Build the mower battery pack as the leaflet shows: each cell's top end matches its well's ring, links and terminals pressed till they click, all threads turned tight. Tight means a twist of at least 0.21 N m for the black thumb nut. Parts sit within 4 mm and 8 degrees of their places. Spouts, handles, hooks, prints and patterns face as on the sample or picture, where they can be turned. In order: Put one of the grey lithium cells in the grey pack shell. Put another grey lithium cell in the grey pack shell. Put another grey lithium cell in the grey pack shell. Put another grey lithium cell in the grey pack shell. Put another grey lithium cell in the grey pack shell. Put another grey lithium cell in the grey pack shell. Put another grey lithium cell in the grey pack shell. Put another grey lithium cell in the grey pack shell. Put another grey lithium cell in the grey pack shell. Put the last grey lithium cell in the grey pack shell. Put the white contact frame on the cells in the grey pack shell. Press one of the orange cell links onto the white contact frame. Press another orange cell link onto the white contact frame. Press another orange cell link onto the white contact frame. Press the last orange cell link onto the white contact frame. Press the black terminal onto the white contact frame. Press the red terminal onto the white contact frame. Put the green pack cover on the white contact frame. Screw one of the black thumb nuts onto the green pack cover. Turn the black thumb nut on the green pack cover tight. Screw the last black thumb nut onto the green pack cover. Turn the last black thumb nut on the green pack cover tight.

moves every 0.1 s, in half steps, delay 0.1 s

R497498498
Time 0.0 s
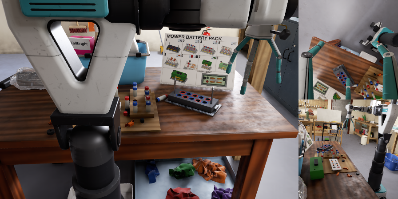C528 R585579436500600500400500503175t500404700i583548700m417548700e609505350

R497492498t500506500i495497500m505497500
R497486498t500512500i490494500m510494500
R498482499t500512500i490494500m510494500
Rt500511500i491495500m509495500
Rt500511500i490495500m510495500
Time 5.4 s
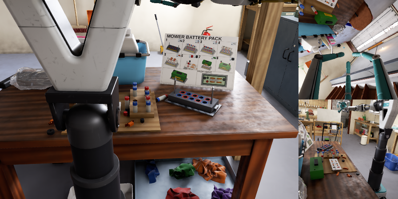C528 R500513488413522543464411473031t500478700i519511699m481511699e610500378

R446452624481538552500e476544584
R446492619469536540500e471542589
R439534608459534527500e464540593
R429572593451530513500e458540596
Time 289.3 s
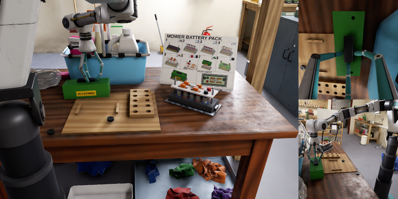C528 R424622540503600492544506590041t500473699i524514699m477513699e476525474

Rt500504500i496497500m504498500
Rt500504500i496497500m504498500
Rt500504500i496497500m501500500
Rt500504499i493496498m506496498
Rt500516495i479488492m521488492
Rt500526490i466480485m534480485
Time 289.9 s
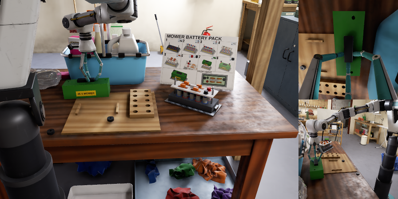C528 R424622540503600492544506590032t500478699i520512700m481511699e476525474

Rt500529488i463478482m537479482
Rt500528489i465476482m533481484
Ri466474482m530482485
Rt500526490
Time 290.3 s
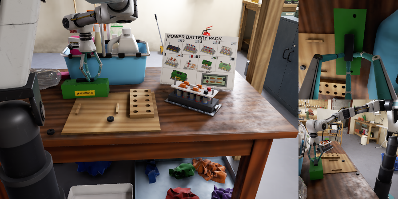C528 R424622540503600492544506590025t500481698i517513699m486508698e476525474

Ri466473482
hold
Ri467472482m530483485
R499492497
R499480497
R500460496i467471481
R510434494502498501500
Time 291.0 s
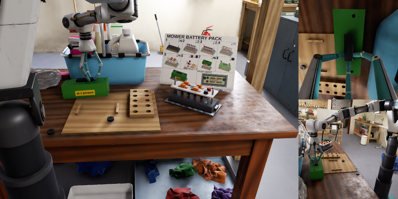C528 R424621540503600492544506590025t500480698i518512699m487508698e476525474

R523418493502494501500m528484486
R554420488499472502500t500528490m526484488e570460499
R583434482496448502500e586462492
R614448476495430504500e605464483
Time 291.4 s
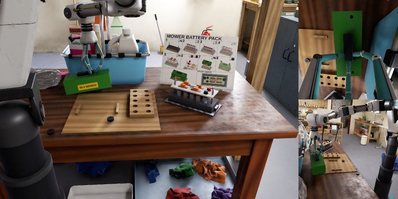C528 R429610539503600493537505593024t500480698i519511699m488508697e484520475

R632458473495420504500e617470471
R639462473497418505500e618470465
R643464470497416505500i466471481e615472459
R643466470495418504500e609470453
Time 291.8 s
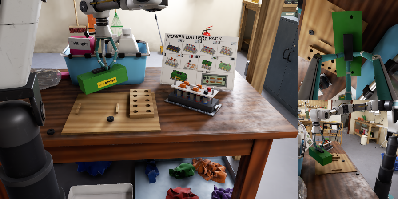C528 R447604536504600493500507600024t500480698i519511699m488508697e502515471

R643466470495418504500m525485489e601472450
R643466470495416504500e597470446
R642464472495416504500
R643464470495416504500t501528490i467472481m523485490
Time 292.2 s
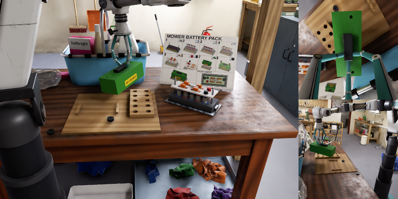C528 R474599531505600493450508586024t500480698i519510699m488508697e520510463

R643464470496416502500
R643464470498416503500
R643464470498416503500
R643464470495416504500
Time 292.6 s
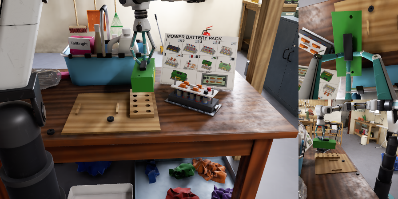C528 R497594527506600495416508554024t500480698i519510699m488508697e534505452

R643464470495418504500i466471480m522486490
R642464472496418502500
R643464470496416502500
R643464470496416502500t501528490m521486491
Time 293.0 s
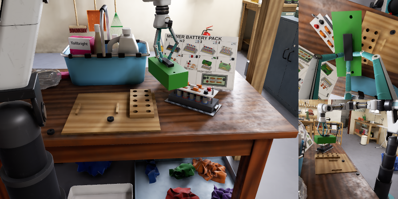C528 R520589523506600495401506512024t500479698i519510699m488508697e545502441

R640468471496418502500
R624476475496426502500
R603490479497438501500t501528490m520486492
R566510486497460501500
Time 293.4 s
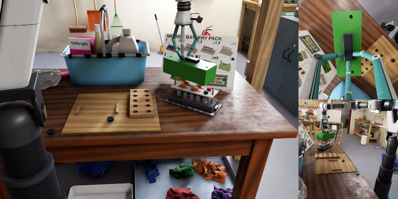C528 R543585519506600496405504468025t500479698i519510699m488507697e551499431

R534526490498478499500
R511524493
Rt501528490i466470480m519487492
hold
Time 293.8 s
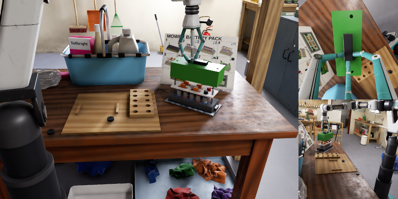C528 R549589518506600496410503456025t500479698i519510699m488507698e552499429

Rt501528490i467470480m518487492
Rt501528490
Rt501528490
Rt501528490m517487493
Rt501528490
Rt501528490m517488493
R499494497502500501500t501528489
Rt501528489m516488493
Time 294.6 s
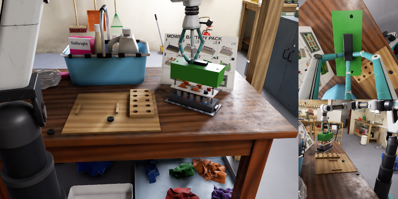C528 R549589518506600496410504456025t500479698i519510699m488507698e552499429

Rt501528489i467469479
R498496496t501528490i466469479
R495502497498502499500t502528490m516489494
R489512498498506499500t502528490i467469480m515489494e492500514
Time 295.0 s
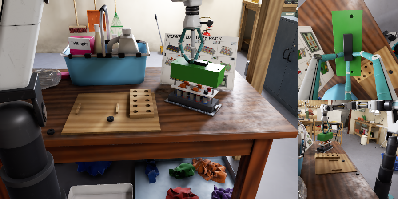C528 R549589518506600497410503456025t500479698i519510699m487507698e553499429

R488526500498508499500t502528490
R491542499t502528490
R494556499t502528489i467469479
R498566496t502528489
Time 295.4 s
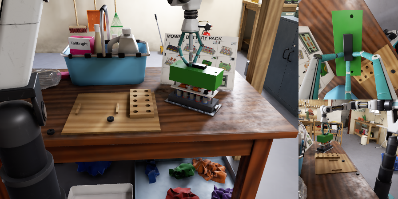C528 R548593518506600496409503459025t500479698i519510699m487507698e552499431

R498564496t502528489
R500558496t502529489
R498542496t502529489m515490494
R498524496t502529490
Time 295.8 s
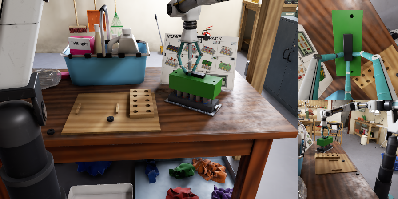C528 R548605518506600495409503459025t500479698i518510699m487507698e550502433

Rt502529490
R498498496501500498500t502529490
Rt502529490i468469480
Rt502529490
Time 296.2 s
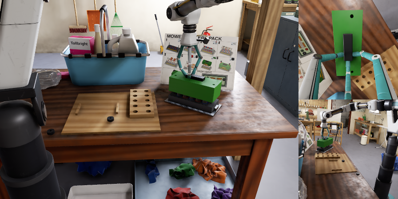C528 R548608518506600496409503459025t500479698i518510699m487507698e550503434

Rt502529490
Rt502529490
Rt502529490m514489495
Rt502529490
Rt502529489
Rt502529489i467469479
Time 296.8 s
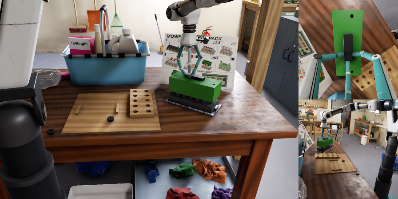C528 R548608518506600496409504459025t500479698i518510699m487507698e550503434

Rt502529489
R499498497500498500500t502529490m515490494
R499502497502498501500t502529490i468469480
R500506496t502529490
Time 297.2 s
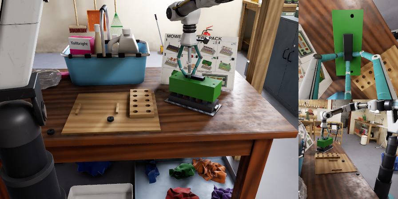C528 R548608518506600496409504458025t500479698i518510699m487507698e550503434

R499508495t502529490
R499508495t502529490
R498508496t502529489
R497508498t502529489
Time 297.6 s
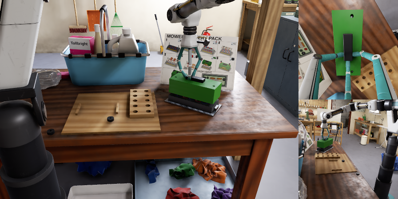C528 R548610518505600497409503458025t500479698i518510699m487507698e550503433

R497508498t502529490
R498508496t502529490
R498508496t502529490
R498508496t502529489
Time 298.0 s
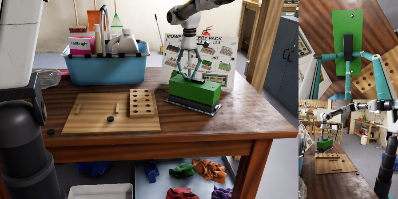C528 R548612518505600497409503458025t500479698i518510699m487507698e549504434

R498508496t502529489
Rt502529490
Rt502529490
Rt502529489m514490494
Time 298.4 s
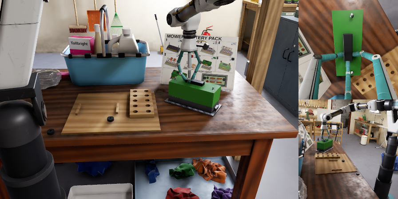C528 R548614518505600497409503458025t500479698i518510699m487507698e549504435

Rt502529489
Rt502529490
Rt502529490
R499498497500500500500t501515496i483484492m507495498
Rt500500499i500500501m500500501
Rt500499500i501500500m499500500
Rt500499500i501500500m499501500
Rt500499500i501500499m498501499
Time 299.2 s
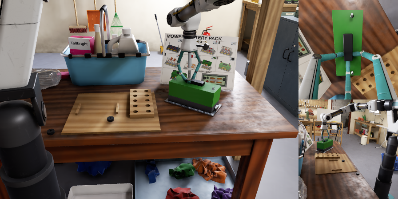C528 R548614518505600497409503458029t500476698i520511699m486507699e549505435

R498496496t500498500i502501500m498501500
Rt500494501i505503500m491505501
Rt500493501m491506501
Rt500496501
Rt500500501m495503500
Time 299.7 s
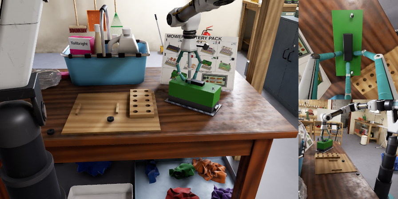C528 R548614518505600497409503458044t500469699i525514699m477513699e549505435

Rt500502500m497502500
Rt500501500m497502501
R498488496
R498472496
R484456491m500501500
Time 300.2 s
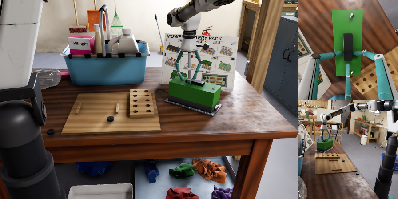C528 R548614518505600497409503458047t500471700i526514699m473515700e549504435

R464450479m501500500
R430466461502498501500m501499500
R396494444m501499500
R369520430501496503500
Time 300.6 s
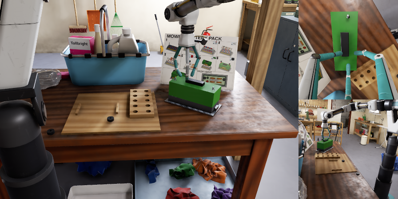C528 R544607516505600497409504458047t500471700i526514699m474515700e551502431

R355536424
R349540421500496504500
R348542420e495510509
R350542419501498505500e491512516
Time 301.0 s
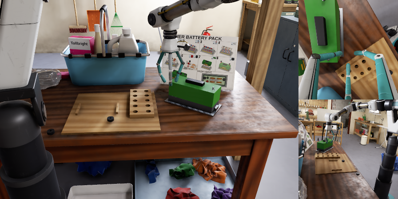C528 R522612505505600498410503456046t500471700i526514699m474515700e552502429

R349542421502498504500
R350544419502496504500
R349544421
R349544418500496504500
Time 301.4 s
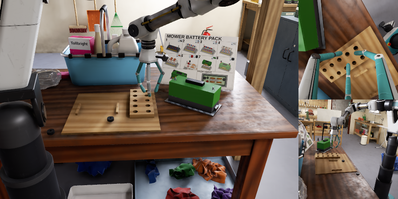C528 R498619493503600499411502455046t500471700i526514699m474515700e550505432

R349542421
R356542422501498505500
R364542427502498504500
R388540438
